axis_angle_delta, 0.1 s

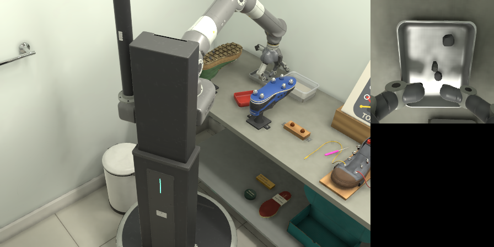R 713 -214 29, 0 -1 -100, 88 -47 1, 20, tips 0 -23 158, 30 122 160, 0 21 161, -30 123 158. Base. Camera -1080 -454 1176, 72 28 -64, 37 -93 1

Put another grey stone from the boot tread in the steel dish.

thumb: 0.0 0.0 0.0; index: 0.0 0.3 -0.2; middle: 0.0 0.0 0.0; ring: 0.0 0.1 -0.1
base: 0.0 0.0 0.0
